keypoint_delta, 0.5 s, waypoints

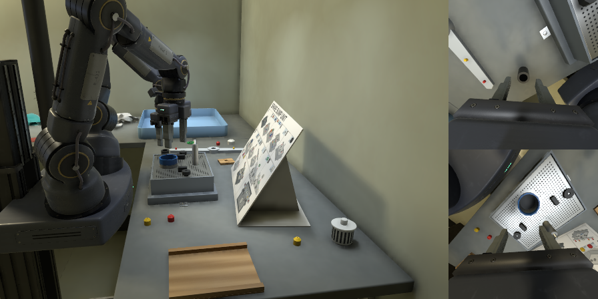R -147 283 978, 0 100 0, 47 0 88, 67. L -232 365 1261, 0 100 -1, -51 0 -86, 52. Base. Camera 451, 0 30 95, 100 -1 0

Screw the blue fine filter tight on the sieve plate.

R484497519578500501419499503 L499500500500501501500501501 B500500500
